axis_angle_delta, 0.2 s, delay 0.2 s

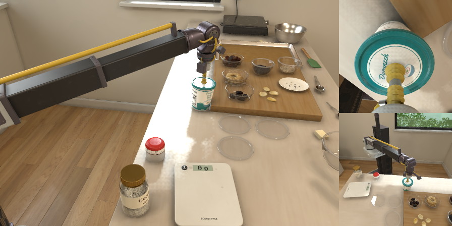R 184 975 118, 0 -1 -100, 93 37 -1, 0. Camera 906 303 629, -68 48 -56, 58 82 0

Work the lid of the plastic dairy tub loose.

position: 0.2 0.1 -0.6; rotation: 0.81 -0.58 0.01 0.5; gripper: 4.0
